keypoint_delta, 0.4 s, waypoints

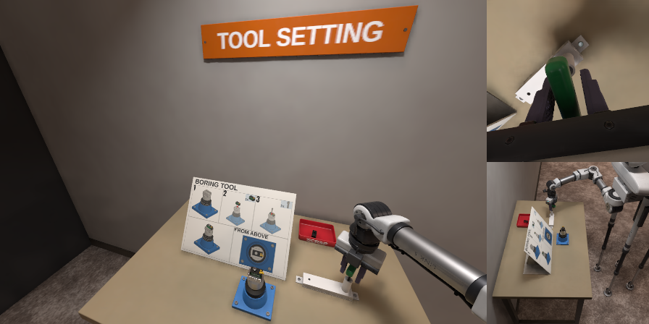R 327 538 371, 0 100 1, 67 0 -74, 32. Base. Camera 639, 0 41 91, 100 0 0

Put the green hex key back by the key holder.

R499429499473500530527500471 B500500500
